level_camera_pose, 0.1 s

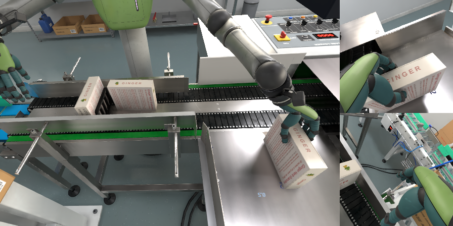R -498 346 448, 0 100 0, 45 0 -89, 96, tips 15 -12 123, 21 106 124, 4 106 125, -13 107 122, -28 104 102. L 352 471 288, 0 92 -38, -100 1 2, 40, tips 15 -17 124, 21 -73 125, 4 -73 125, -13 -73 121, -28 -72 109. Camera 598, -5 75 66, 100 6 0
R375587362500600500545500411096t500500500i500500500m500500500r500500500l500500500 L588618322500592462400501502040t500500500i500500500m500500500r500500500l500500500

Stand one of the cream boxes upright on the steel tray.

L588617322500592462400501502026t500481496i500511498m500505499r500502500l500501500
